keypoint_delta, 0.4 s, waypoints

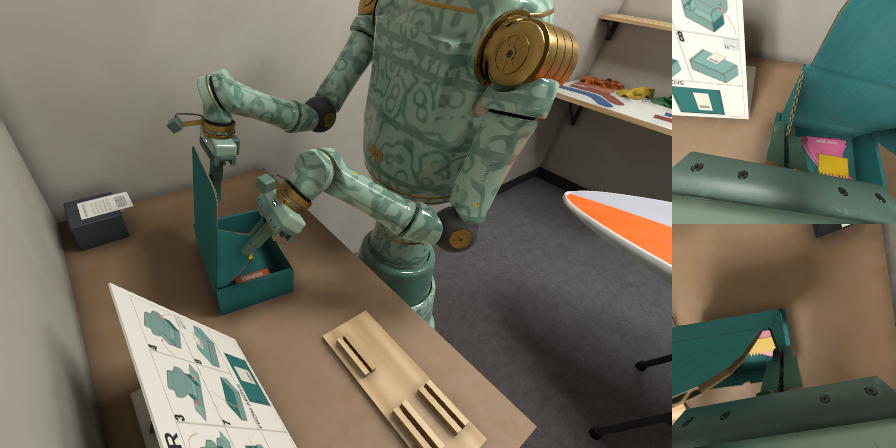R -245 459 701, -15 99 -8, -53 -1 85, 2. L -135 477 506, -63 70 -33, -46 0 89, 2. Base. Camera 1422, 5 62 78, 100 -8 0

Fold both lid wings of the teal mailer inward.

R551532519443482478452484472 L523544535480454459480455470 B500500500
